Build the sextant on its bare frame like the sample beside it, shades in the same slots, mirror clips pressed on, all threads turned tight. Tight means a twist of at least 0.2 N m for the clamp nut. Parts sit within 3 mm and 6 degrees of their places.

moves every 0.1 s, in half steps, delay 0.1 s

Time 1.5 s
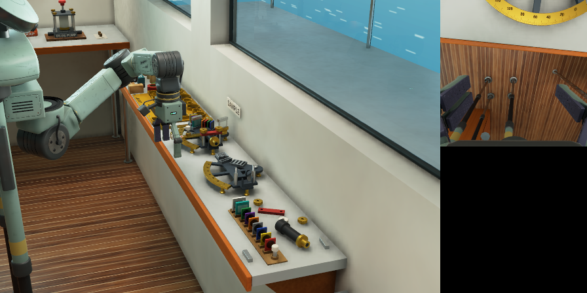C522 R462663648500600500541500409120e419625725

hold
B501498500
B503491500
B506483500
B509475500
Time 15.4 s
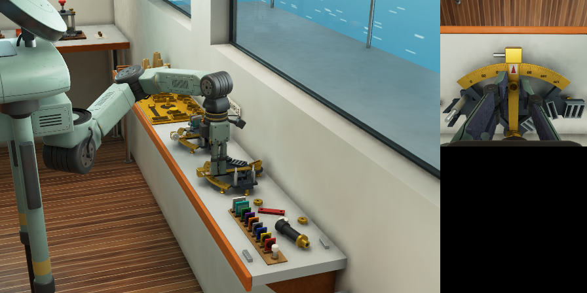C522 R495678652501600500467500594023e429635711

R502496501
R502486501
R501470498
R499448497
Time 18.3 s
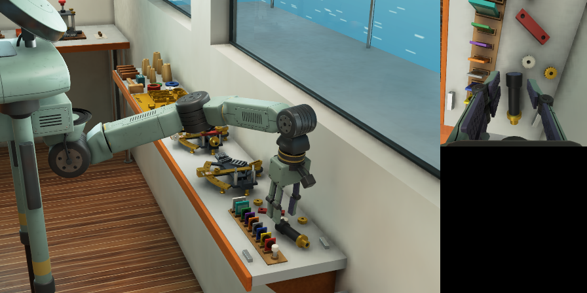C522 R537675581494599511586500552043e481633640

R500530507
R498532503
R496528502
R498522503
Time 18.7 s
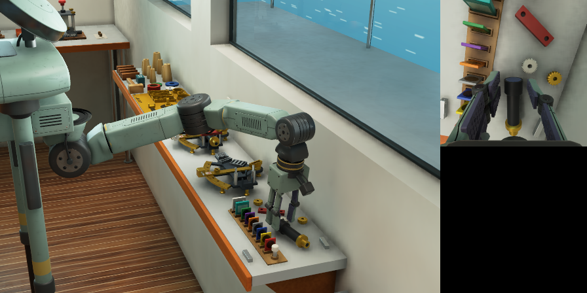C522 R536681582494599511586500552043e482635642

R501512503
R502506501
hold
R500500500500500500480
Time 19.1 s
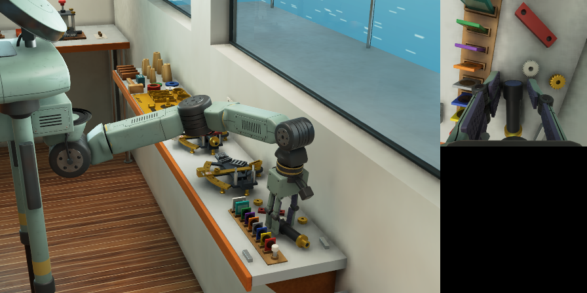C522 R536684582494599511586500552043e482637644

hold
hold
hold
hold
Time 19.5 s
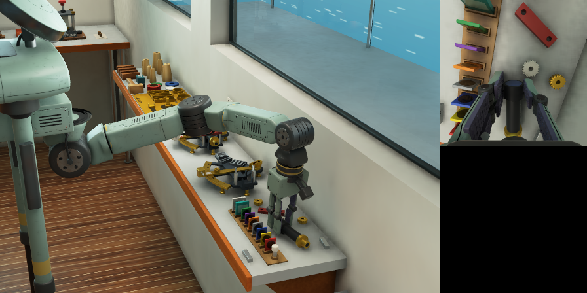C522 R536684582494599511586500552031e482637644

hold
hold
hold
R500486500
R500470500
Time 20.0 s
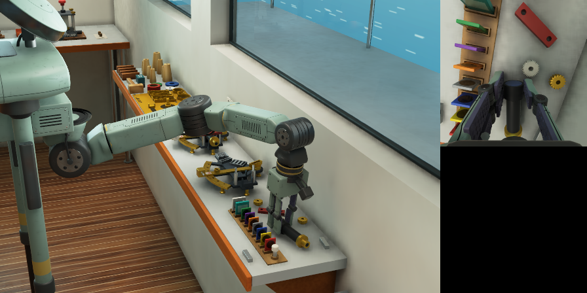C522 R536684582494599511586500552031e482637644

R499442502
R496422509
R487418530500502500500
R477434555500506500500
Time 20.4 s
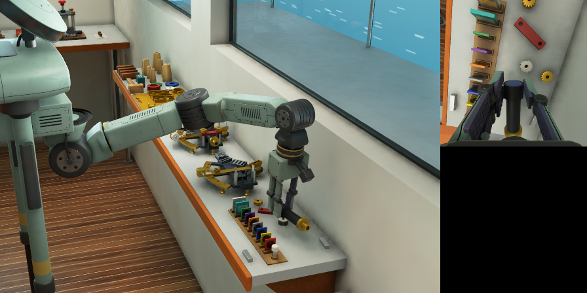C522 R535671584494599511586500551031e480631642

R468458585500508500500
R460480606499510502500
R455494622499510502500
R451498624501510503500
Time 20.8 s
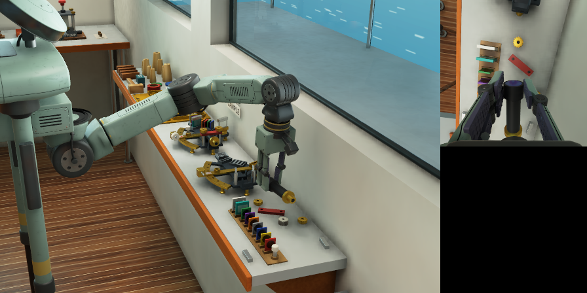C522 R528663602495599511589499546031e475626658

R451500624502512501500
R453500621502512501500e433498600
R453500621501510503500e422486592
R456500613501510503500e423490580
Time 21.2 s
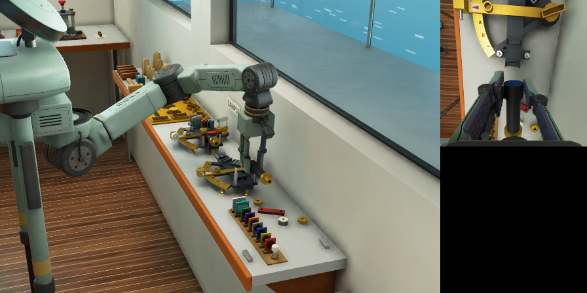C522 R518663628496599512592499538031e462626682

R463502596499508502500
R474506569499506502500
R485514539
R493522517
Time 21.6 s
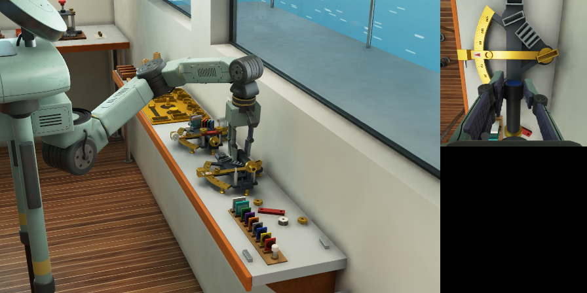C522 R511664647496599511594500533031e448625696

R498530506
R501532503500502500500
R500526500
R500516500
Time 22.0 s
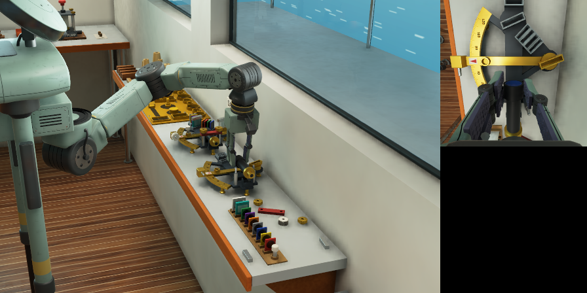C522 R511670648496599512595500532031e447628699

R500506500
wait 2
R500500500
R500504500
R500508500500498500500
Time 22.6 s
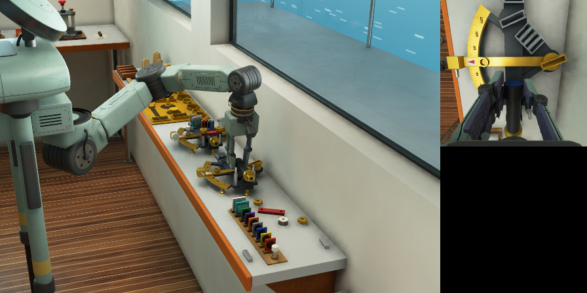C522 R511671648496599512595500532031e447629699

R500508500
R500508500
R500508500
R500508500
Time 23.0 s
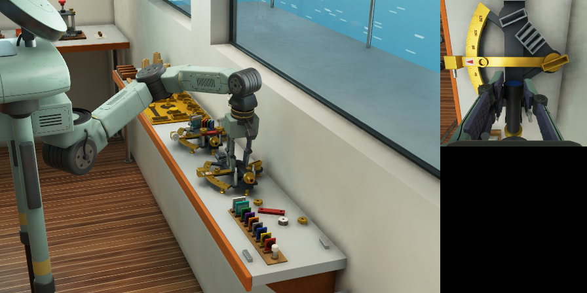C522 R511673648496599512594500533031e447630699

R500508500
R500508500
hold
R500502500
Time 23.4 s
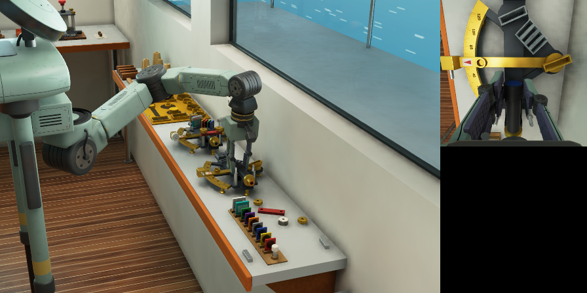C522 R511675648495599512594500533031e447631700

hold
hold
R500500500500500500510
R500500500500500500508
hold
